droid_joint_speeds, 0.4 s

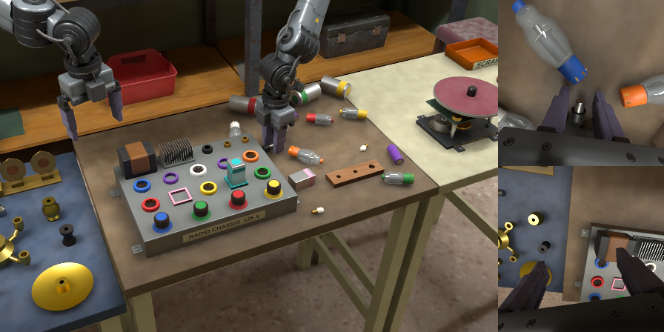R joints -34 30 -34 124 -13 -80 40, 135 -150 199, 0 0 -100, -29 96 0, 94. L joints -2 46 -69 86 -17 -40 8, 138 273 16, 0 0 -100, 98 20 0, 33. Torso joints 724. Base. Camera 1128 -274 880, -69 34 -64, 42 91 2

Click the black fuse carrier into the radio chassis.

[0.00, 0.00, 0.00, 0.00, 0.00, 0.00, 0.00, 0.00, 0.00, -0.01, 0.00, -0.02, 0.00, 0.01, 0.00, 1.00, 0.000, 0.000, 0.000, 0.000]
